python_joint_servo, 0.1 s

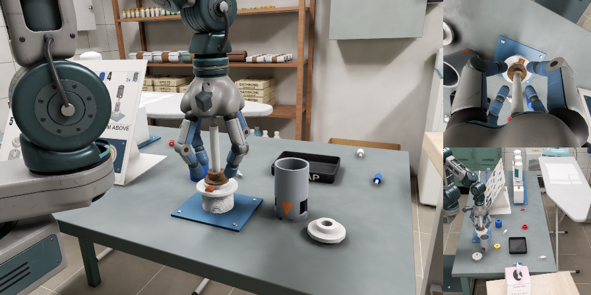R joints 43 -15 -9 138 0 51 -96, 391 -224 95, -1 0 -100, 37 93 0, 57, tips 0 -38 157, 38 0 157, 0 38 157, -38 0 157. Torso joints 574. Base. Camera -99 -521 328, 82 47 -33, 48 -87 -5
arm.servo_j([0.747, -0.258, -0.157, 2.415, -0.001, 0.891, -1.680])
arm.gripper.move(0.057)
arm.move_thumb(0.000, -0.038, 0.157)
arm.move_index(0.038, 0.000, 0.157)
arm.move_middle(0.000, 0.038, 0.157)
arm.move_ring(-0.038, 0.000, 0.157)
torso.move(0.574)
base.move(0.000, 0.000, 0.000)

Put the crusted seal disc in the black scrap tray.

arm.servo_j([0.746, -0.258, -0.140, 2.434, 0.000, 0.849, -1.679])
arm.gripper.move(0.058)
arm.move_thumb(0.000, -0.039, 0.157)
